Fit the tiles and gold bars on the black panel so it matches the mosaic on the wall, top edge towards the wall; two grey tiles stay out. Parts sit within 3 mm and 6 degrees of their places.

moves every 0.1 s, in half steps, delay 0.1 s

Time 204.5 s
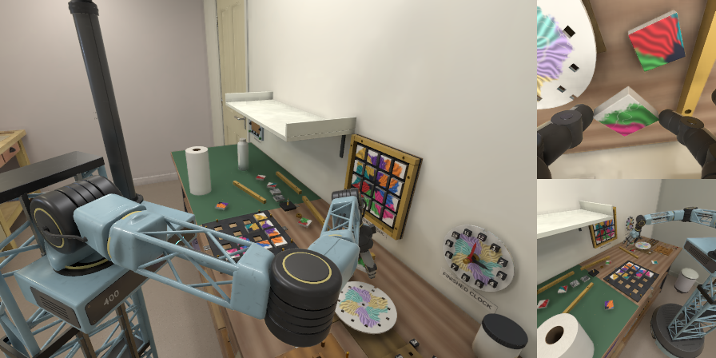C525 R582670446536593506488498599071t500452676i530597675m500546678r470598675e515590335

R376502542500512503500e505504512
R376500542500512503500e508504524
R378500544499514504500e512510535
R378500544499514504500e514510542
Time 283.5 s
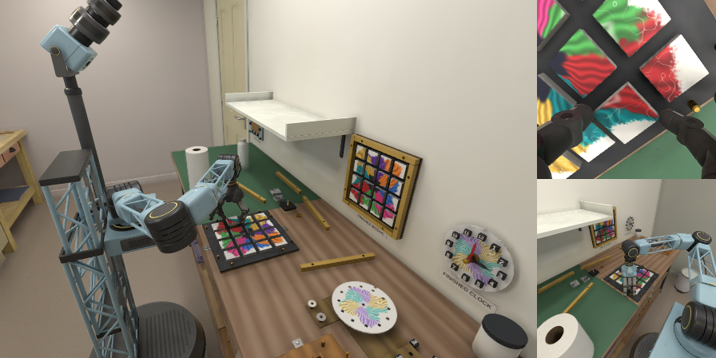C525 R460678528502600501407501536071t500451676i530600674m500546678r470598675e434612414

R501504499
R500508497
R500512500
R500512500
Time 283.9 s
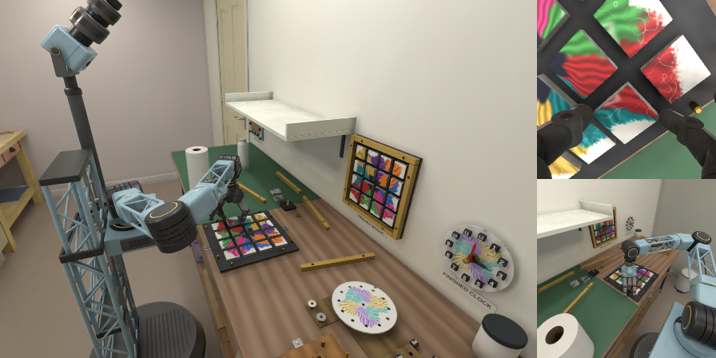C525 R461679527501600500407501536071t500451676i530600674m500546678r470598675e434612414

R500510500
R500508500
hold
hold
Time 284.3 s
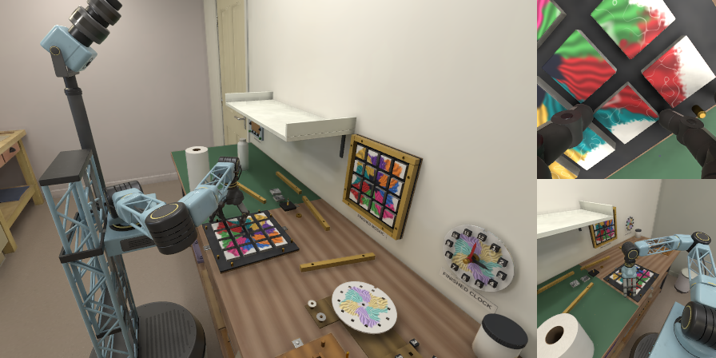C525 R461681527501600500407501536071t500451676i530600674m500546678r470598675e434613414

hold
Rt500505500m500493500
Rt500502500m500498500
Rt500499500m500501500
hold
Rt500499500
Rt500498500m500501500
Rt500497500m500502500
Rt500497500
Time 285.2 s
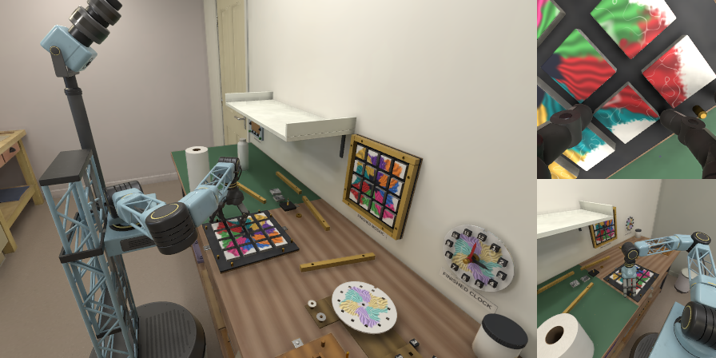C525 R461682528501600500407501536075t500450676i530600674m500548678r470598675e434613414

R500498500
R500486500
R500470500e497486503
R500454500t500499500i500506497r500506497e495478503
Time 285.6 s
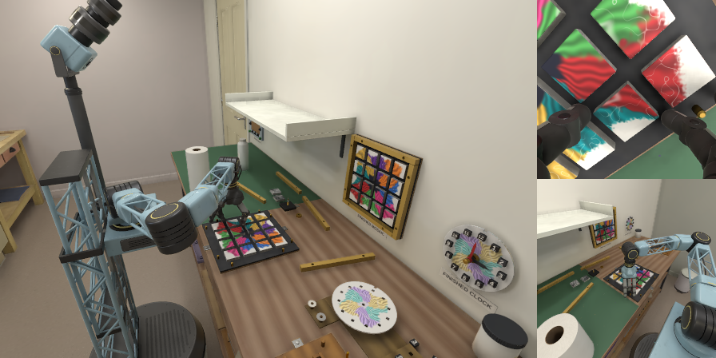C525 R461681527501600500407501536078t500448676i530600674m500549678r470598675e434612414

R500450500i500515491r500515491e495476506
R497466500t500501500i500518487r500520488e496486502
Ri500515489r500519487
R500500500i500509492r500512491
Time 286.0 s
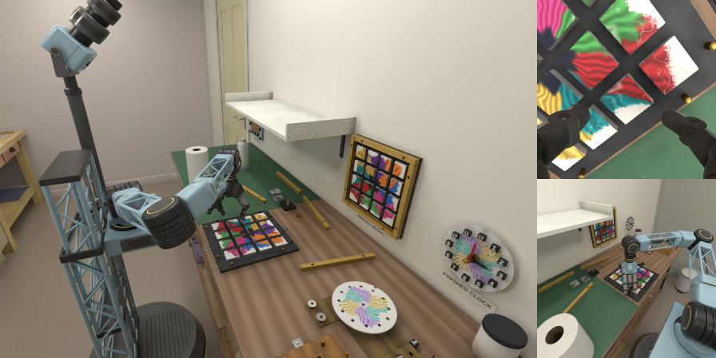C525 R460672528502600500407501536078t500448676i530613667m500549678r470610668e433608415

Ri500508493r500507494
R501500501t500502500i500507494m500498500r500505496
R506500511t500505500m500495500
R514500526499496499500t500508500m500491500
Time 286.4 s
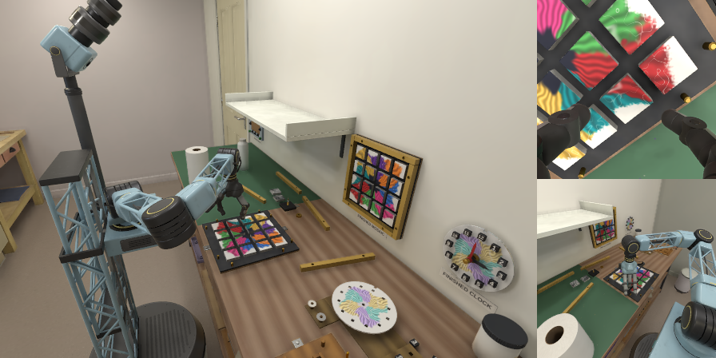C525 R461672528501600500407501536078t500448676i530619662m500549678r470623658e433608415

R528502547497492500500t500511500m500489500
R539502564499488501500t500512500m500488500e560500562
R550502585501484501500t500512500m500488500e573506581
R558502600500480500500t500512500m500488500e579508595
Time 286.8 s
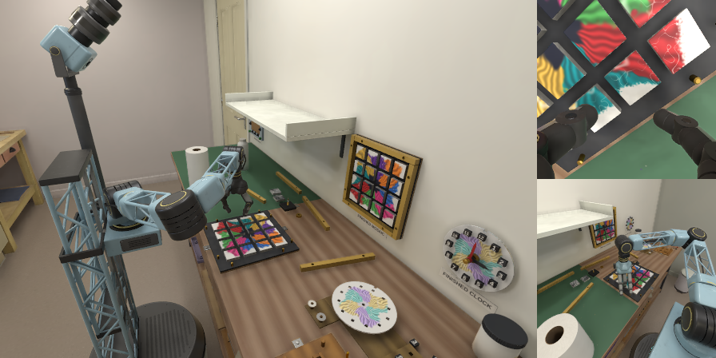C525 R466672536501600499405501531057t500458676i530624657m500538678r470625657e441607424

R563502607500480500500t500502499m500497499e577508603
R563504607500480500500t500506498i500498502m500493498r500497502e570510605
R562502604500480500500t500503500i500500499m500498500r500499500e562510604
R563502607501480499500t500504501m500497501r500501499e556510606
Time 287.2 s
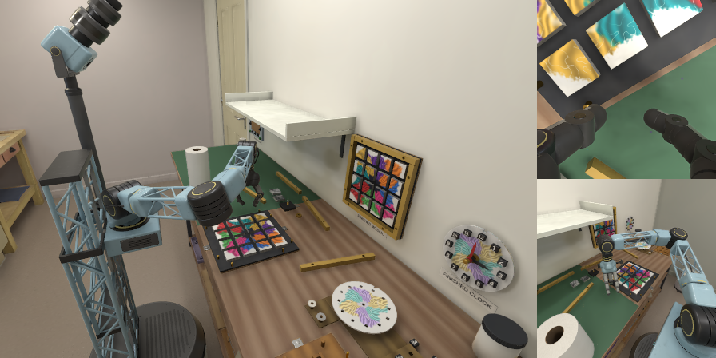C525 R479673558499600499402499517039t500466676i530624658m500529677r470624658e458609445

R564504608501480499500t500503501e549510608
R563504607501480499500t500502499i500503497m500496499r500500501e543512608
R563502607501480499500t500502500i500505496m500499500r500499500e537514608
R564504605501480499500i500503497e532514612
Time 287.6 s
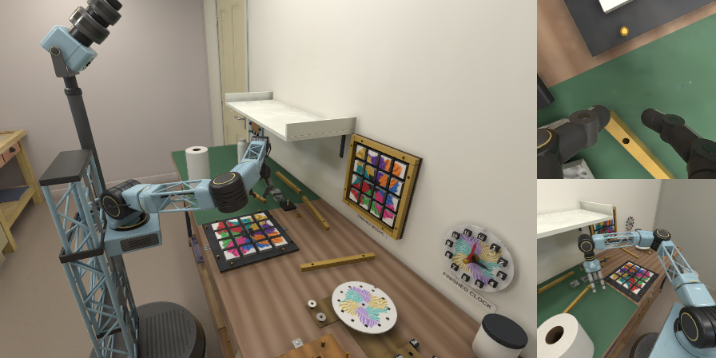C525 R492673581498600499400498503032t500470676i530620661m500526678r470625656e468611469

R564504605501480499500i500503497m500502500r500502498e525514613
R564502605501480499500i500505496m500501500e519514616
R563500607501480499500i500503497r500505496e512512618
R563500607501480499500r500504496e507514624
